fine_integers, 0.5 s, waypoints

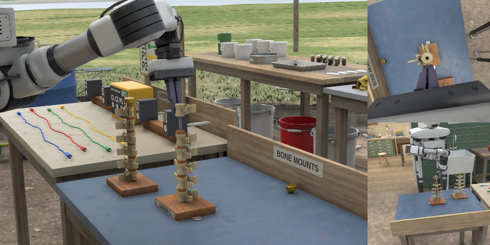R 649 -49 269, -4 -28 -96, -99 11 0, 3. Base. Camera -126 -1349 546, 51 83 -21, 85 -53 -3
64897,-4915,26897,19395,-21745,2740,273,0,0,0

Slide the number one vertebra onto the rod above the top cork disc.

64897,-4928,25938,19398,-21739,2746,32,-9,-5,0
